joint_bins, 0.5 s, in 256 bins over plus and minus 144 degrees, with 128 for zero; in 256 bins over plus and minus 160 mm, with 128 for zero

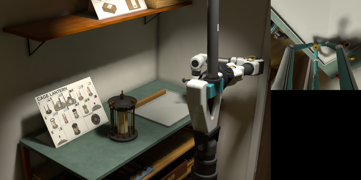R joints 124 102 -123 110 -97 88 -99, 354 -494 36, 0 0 -100, 33 -94 0, 19, tips 0 -15 199, 14 8 199, -15 9 200. Torso joints 299. Base. Camera -777 1592 1108, 57 -73 -38, -79 -61 0

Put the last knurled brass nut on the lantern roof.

128 116 133 133 135 131 125 7 128 128 128 128 128 128 128 128 128 128 128 128 128
